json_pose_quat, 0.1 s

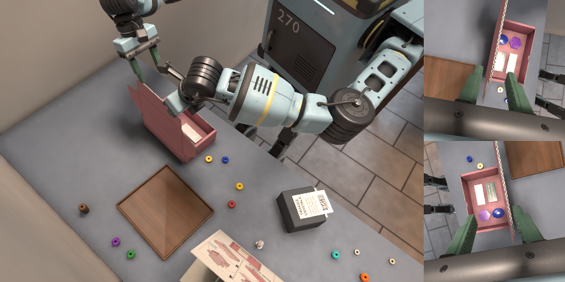R 544 -140 317, -8 42 -90, 99 15 -1, 55. L 547 2 314, 4 -43 -90, -99 -13 2, 35. Base. Camera 818 424 976, -37 -37 -86, -79 60 8
{"right": {"position": [0.544, -0.140, 0.317], "rotation": [0.172, -0.639, -0.737, -0.139], "gripper": 0.055}, "left": {"position": [0.547, 0.002, 0.314], "rotation": [0.152, 0.736, -0.641, 0.158], "gripper": 0.035}, "base": [0.000, 0.000, 0.000]}

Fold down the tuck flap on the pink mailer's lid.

{"right": {"position": [0.544, -0.141, 0.317], "rotation": [0.169, -0.641, -0.736, -0.140]}, "left": {"position": [0.546, 0.002, 0.314], "rotation": [0.149, 0.735, -0.642, 0.160]}}
